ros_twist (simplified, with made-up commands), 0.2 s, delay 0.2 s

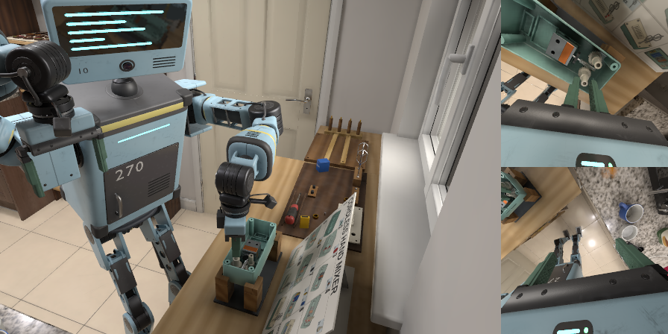R 328 -281 417, 0 0 -100, 0 -100 0, 110. L 501 -9 153, 0 1 -100, 66 -75 0, 19. Base. Camera 940 -471 760, -56 66 -50, 75 66 2

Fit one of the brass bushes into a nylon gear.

right_twist: {linear: {x: 0.000, y: 0.000, z: 0.000}, angular: {x: 0.00, y: 0.00, z: 0.00}}
right_gripper: {position: 0.110}
left_twist: {linear: {x: 0.006, y: 0.125, z: 0.022}, angular: {x: 0.06, y: -0.03, z: -0.08}}
left_gripper: {position: 0.038}
cmd_vel: {linear: {x: 0.000, y: 0.000}, angular: {z: 0.00}}
